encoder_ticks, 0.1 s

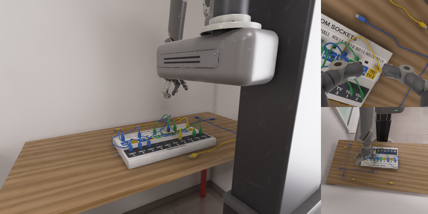R joints 16 38 -2 117 -6 12 48, 570 -176 229, 23 -11 -97, 38 -91 19, 28, tips 0 -29 158, 30 124 157, 0 22 160, -30 125 157. Torso joints 970. Base. Camera -260 406 404, 83 -51 -23, -52 -85 -1
2234,2480,2024,3383,1982,2182,2598,28,0,-29,158,30,124,157,0,22,160,-30,125,157,970,0,0,2048

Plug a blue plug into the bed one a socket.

2243,2516,1979,3324,1932,2198,2544,15,0,-21,155,30,121,160,0,11,155,-30,122,159,970,0,0,2048
